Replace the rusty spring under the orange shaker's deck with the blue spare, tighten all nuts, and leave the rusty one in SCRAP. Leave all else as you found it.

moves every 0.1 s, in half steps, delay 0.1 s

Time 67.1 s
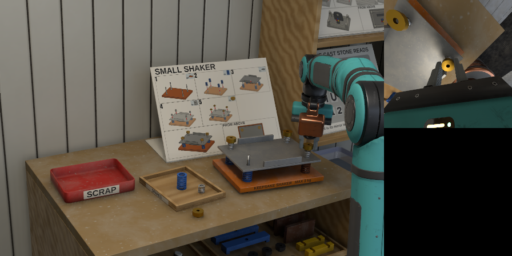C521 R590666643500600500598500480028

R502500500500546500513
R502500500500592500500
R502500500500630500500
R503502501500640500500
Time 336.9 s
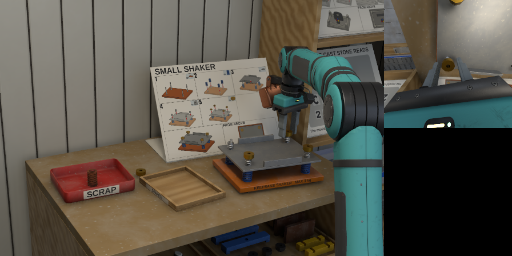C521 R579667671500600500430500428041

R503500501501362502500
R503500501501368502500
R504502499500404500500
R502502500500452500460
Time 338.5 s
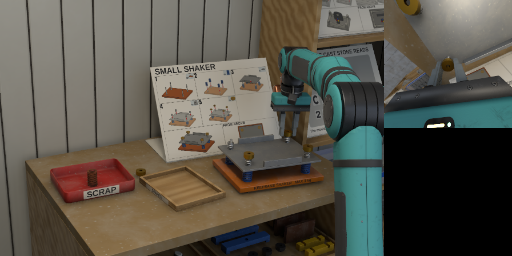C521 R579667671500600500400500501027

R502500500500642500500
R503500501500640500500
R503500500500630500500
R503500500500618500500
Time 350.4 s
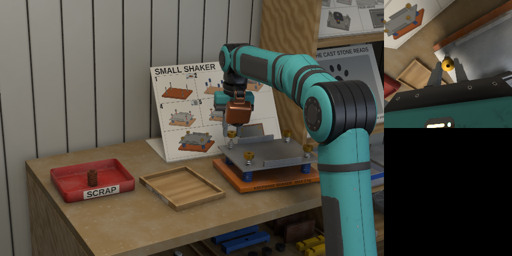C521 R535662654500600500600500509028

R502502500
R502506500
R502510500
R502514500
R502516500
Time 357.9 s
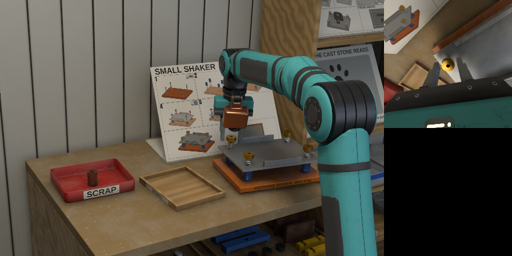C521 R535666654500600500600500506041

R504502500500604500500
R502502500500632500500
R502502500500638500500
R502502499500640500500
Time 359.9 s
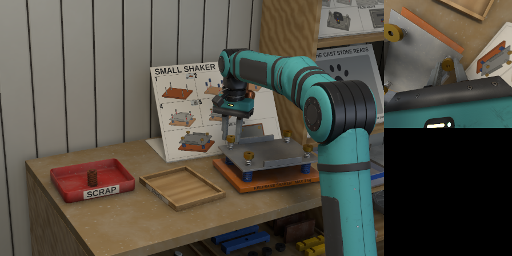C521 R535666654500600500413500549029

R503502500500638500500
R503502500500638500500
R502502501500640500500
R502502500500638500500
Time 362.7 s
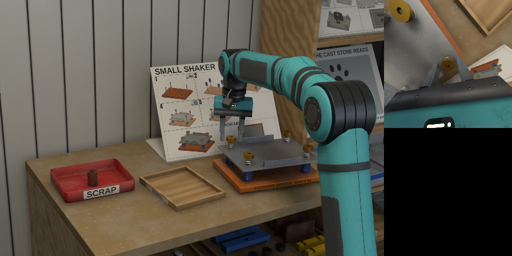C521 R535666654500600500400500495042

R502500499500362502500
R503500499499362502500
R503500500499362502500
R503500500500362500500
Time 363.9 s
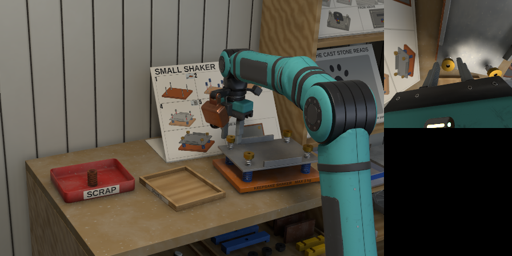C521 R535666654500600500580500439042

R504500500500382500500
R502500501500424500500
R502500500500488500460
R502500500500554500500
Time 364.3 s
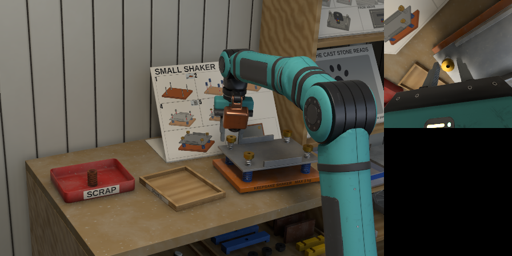C521 R535666654500600500600500506042

R502500500500604500500
R502500500500630500500
R502500500500638500500
R502500499500640500500
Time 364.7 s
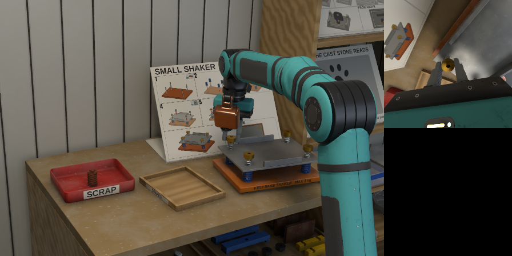C521 R535666654500600500593500462029

R502500499500640500500
R503500500500638500500
R503500499500638500500
R502500501499638502500
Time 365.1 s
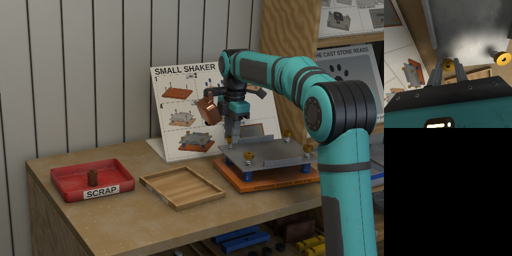C521 R535666654500600500536500407029

R502500500500638502500
R502500500500638502500
R502500500500638500500
R500500500500640500500
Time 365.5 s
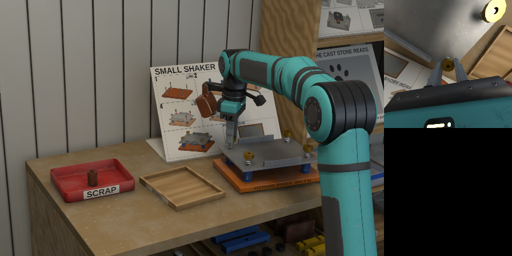C521 R535666654500600500457500410029

R501500502500638500500
R502500501500638500500
R502500501500638500500
R502500501500640500500
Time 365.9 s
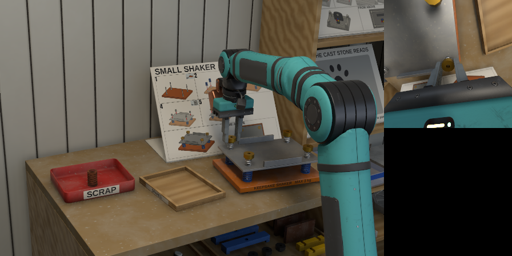C521 R535666654500600500405500470029

R502500500500638500500
R502500502500638500500
R503500501500638500500
R503500501500638500500
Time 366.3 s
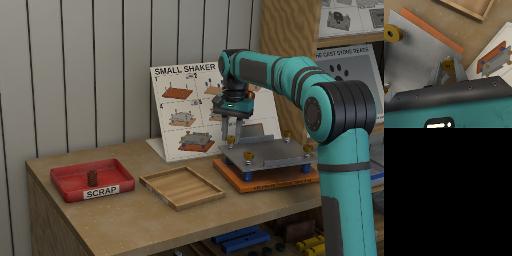C521 R535666654500600500413500549029

R503500500500638500500
R503500500500638500500
R504500502500640500500
R504500501500640500500
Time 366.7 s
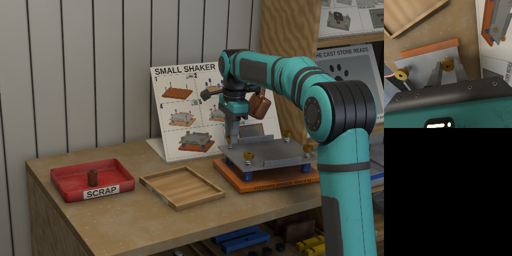C521 R535666654500600500475500597029

R504500500500638500500
R504500499500638500500
R502500499500634500500
R503500501500602500500
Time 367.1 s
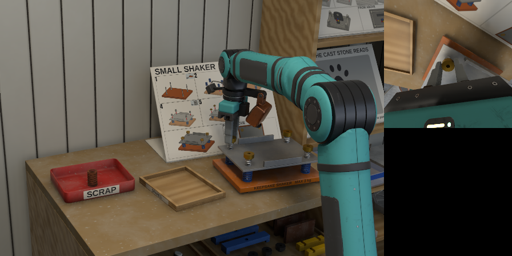C521 R535666654500600500554500584029

R503500500500558500500
hold
hold
hold
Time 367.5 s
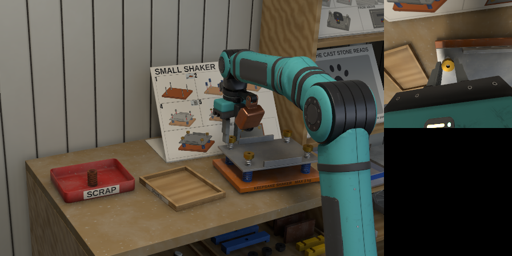C521 R535666654500600500585500552029

R503500499500454500512
R503500499500410500500
R503500499500372500500
R503502500500364500500
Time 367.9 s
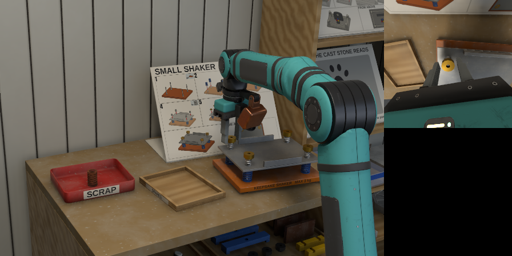C521 R535666654500600500573500568041

R503502500500362500500
R503500501500362500500
R502500500500360500500
R504500500502360500500
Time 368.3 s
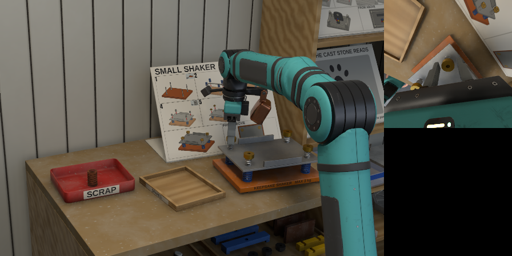C521 R535667654500600500501500600041

R502500498502362500500
R504500500502362501500
R503500499500362500500
R503500500500362500500
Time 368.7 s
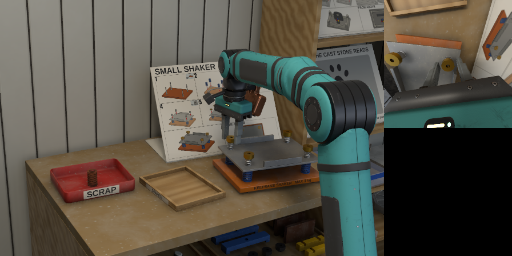C521 R535666654500600500428500569041

R503500501500362500500
R502500499500362500500
R504500499500362502500
R502500500500362502500
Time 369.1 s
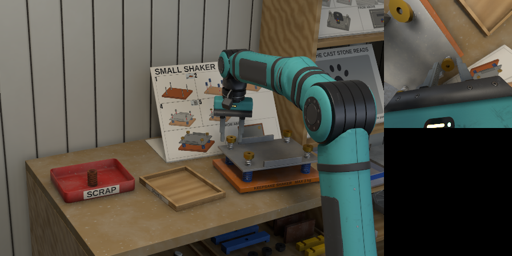C521 R535666654500600500400500495041

R504500501499362502500
R502500501500362500500
R503502500500362500500
R503500500500362500500
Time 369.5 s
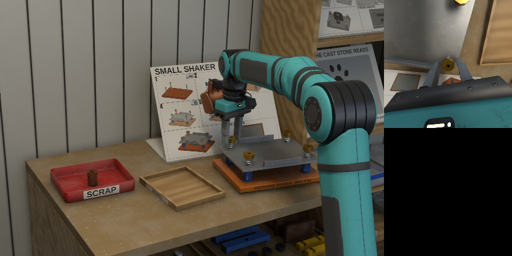C521 R535666654500600500435500424041

R504500500500362500500
R504500501500362500500
R502500500500362500500
R502500500500362500500
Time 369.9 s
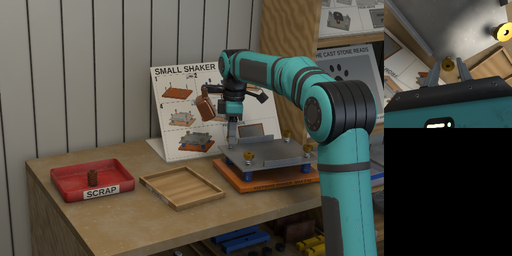C521 R535666654500600500511500401041

R502500501500362500500
R503500499500362500500
R503502500500362500500
R503502500500362500500
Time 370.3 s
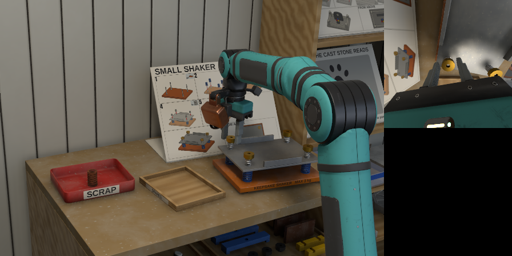C521 R535666654500600501580500439041

R503500501500382500500
R504500499498424500500
R504500500498486500460
R504500500498554500500
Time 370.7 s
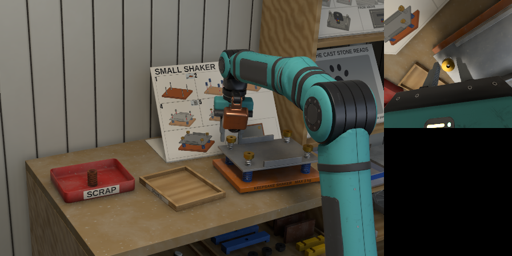C521 R535666654499600500600501506041

R502500500500604500500
R502500500500632500500
R502500500500640500500
R503500501500640500500
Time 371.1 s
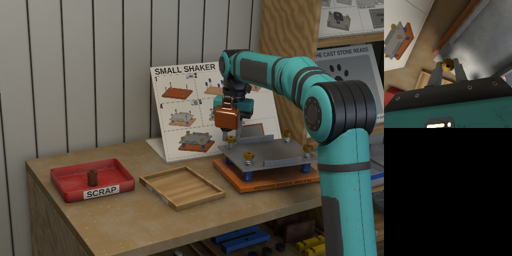C521 R535667654499600500593500462027

R503500501500638500500
R503500500499638499500
R503500499498638499500
R502500501498638499500
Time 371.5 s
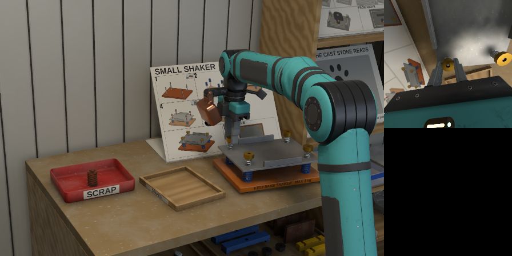C521 R535667654500600500536500407027

R502500500500638500500
R502500500500638500500
R502500500500638500500
R503500501500638500500
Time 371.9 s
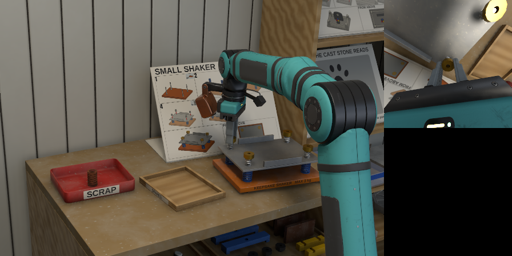C521 R535667654500600500457500410027

R503500500498638501500
R503500500499638502500
R503500499499640502500
R502500501500640500500
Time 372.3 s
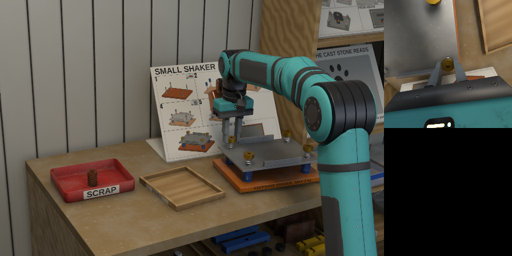C521 R535667654500600500405500470027

R502500500500638502500
R502500500500638502500
R502500499500638500500
R503500501500638500500
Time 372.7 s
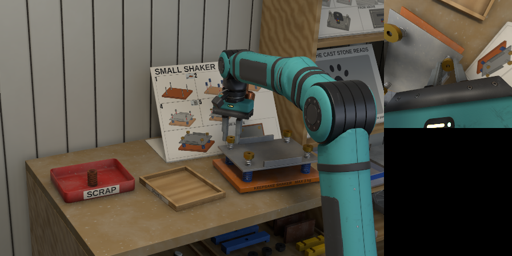C521 R535667654500600500413500549027

R503500500500638500500
R503500500500638500500
R502500501500638500500
R502500500500638500500
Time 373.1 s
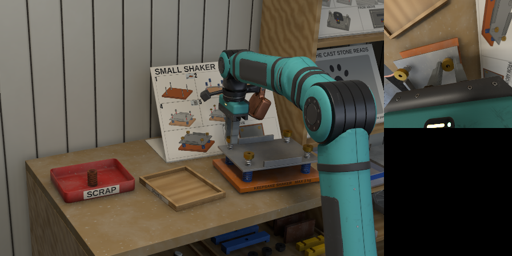C521 R535667654500600500476500597027

R502500500500638500500
R502500500500640500500
R503500501500636500500
R503500501500602500500
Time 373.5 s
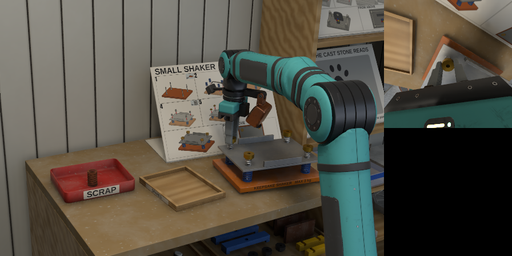C521 R535667654500600500554500584027

R503500500500558500500
hold
hold
hold
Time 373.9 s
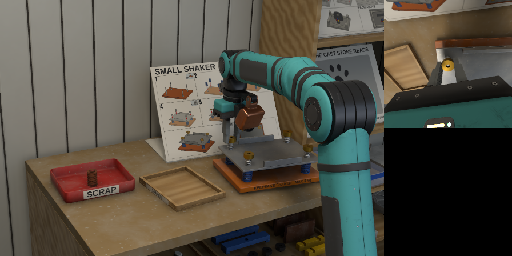C521 R535667654500600500586500552027

R503500499500454500514
R502500501500410500500
R503500499500372500500
R503502500500364500500
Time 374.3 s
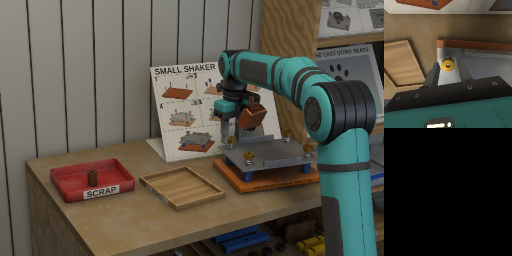C521 R535667654500600500573500568041

R503502500500362500500
R503500501501362502500
R502500500500362502500
R504500500502364500500
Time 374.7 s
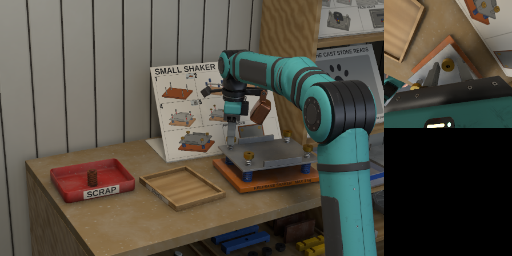C521 R534667654500600500502500600041

R504500499502364500500
R503500499502364501500
R503500499500362500500
R503500500500362500500
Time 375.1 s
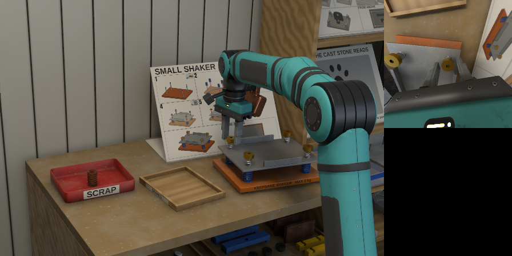C521 R535667654500600500429500570041

R503500501500362500500
R503500501500362500500
R502500500500362502500
R502500500500362502500
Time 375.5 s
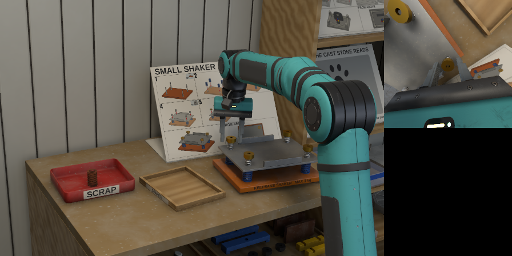C521 R535667654500600500400500497041

R504500499500364502500
R504500500500364500500
R504502501500364500500
R503500500500362500500
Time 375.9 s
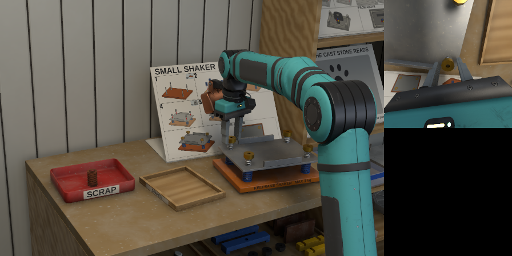C521 R535667654500600500433500426041

R503500501500362500500
R502500499500362500500
R502500500500368500500
R502502500500404502500
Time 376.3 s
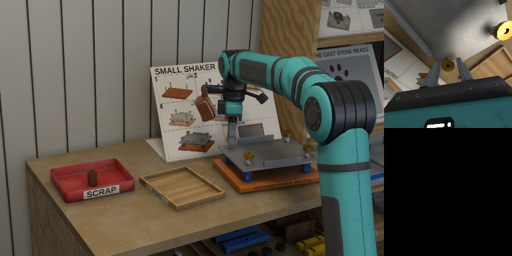C521 R535667654500600500508500400041

R502500501499452502460
R504500500499524502500
R503500499498584499500
R504500500500624500500
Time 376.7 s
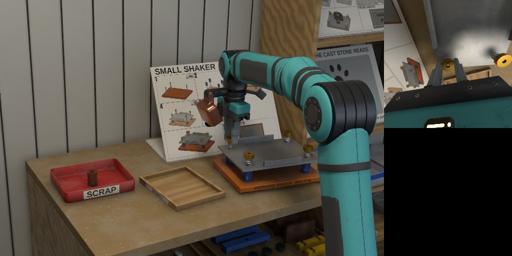C521 R535667654500600500545500411027

R502500501500640500500
R504500500500642500500
R504500500500642500500
R502500499500642500500
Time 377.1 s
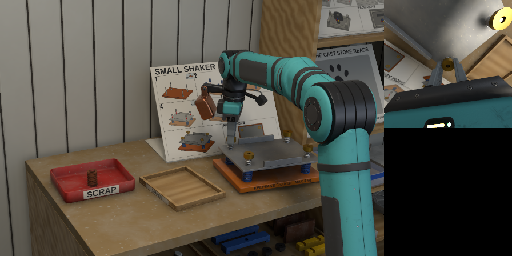C521 R535667654500600500471500404027

R503500501500642500500
R503500500500642500500
R503500500500640500500
R503500499500640500500
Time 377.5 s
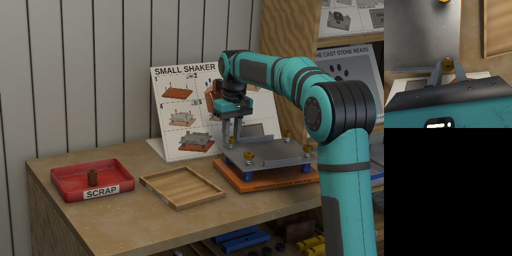C521 R535667654500600500409500458027

R502500499500640500500
R502500500500642500500
R502500500500640500500
R502500499500632500500
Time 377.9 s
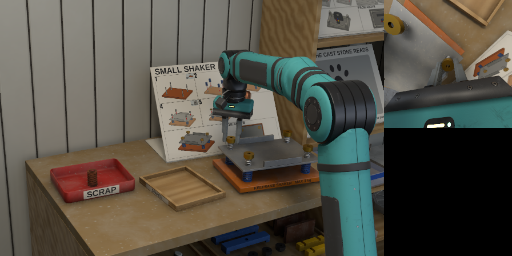C521 R535667654500600500407500537027

R502500499500620500500
R503500500500610500500
R503500500500606500500
R504500502500606500500
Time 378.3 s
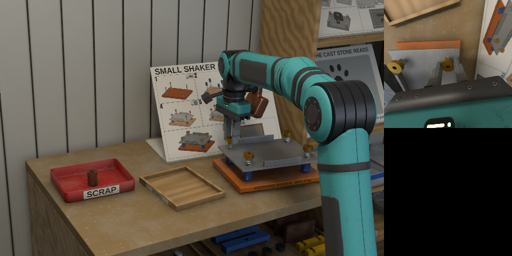C521 R534667654500600500454500589029

R504500501499602502500
R502500500500574502500
R502500500500540500500
R502500500500512500500
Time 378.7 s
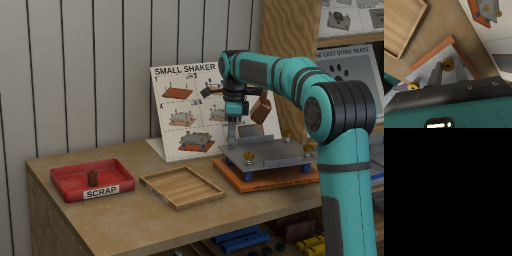C521 R535667654500600500510500600028

hold
hold
R504500499500502500516
hold
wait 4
